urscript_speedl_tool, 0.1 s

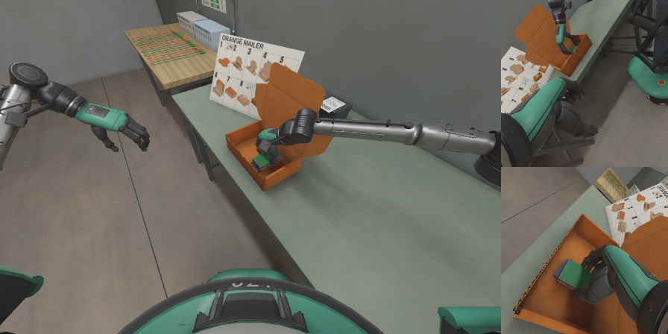R 55 448 396, 0 100 0, -55 0 83, 44, tips 14 13 124, 21 72 126, 4 72 125, -13 72 122, -27 68 110. L -371 367 359, 1 100 -1, -100 1 -9, 70, tips 14 -4 125, 21 -90 126, 4 -89 126, -13 -90 122, -27 -90 109. Base. Head 0 48. Camera 1340, 0 79 61, 100 0 0

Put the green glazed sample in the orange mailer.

speedl(in_tool([0.002, 0.002, 0.022, 0.00, 0.00, 0.00]), a=5) # right
rq_move(177) # right
set_thumb([0.000, 0.000, 0.000]) # right
set_index([0.000, 0.000, 0.000]) # right
set_middle([0.000, 0.000, 0.000]) # right
set_ring([0.000, 0.000, 0.000]) # right
set_little([0.000, 0.000, 0.000]) # right
speedl(in_tool([0.000, 0.000, 0.000, 0.00, 0.00, 0.00]), a=5) # left
rq_move(68) # left
set_thumb([0.000, 0.000, 0.000]) # left
set_index([0.000, 0.000, 0.000]) # left
set_middle([0.000, 0.000, 0.000]) # left
set_ring([0.000, 0.000, 0.000]) # left
set_little([0.000, 0.000, 0.000]) # left
set_base([0.000, 0.000, 0.00])
set_head([0.00, 0.00])
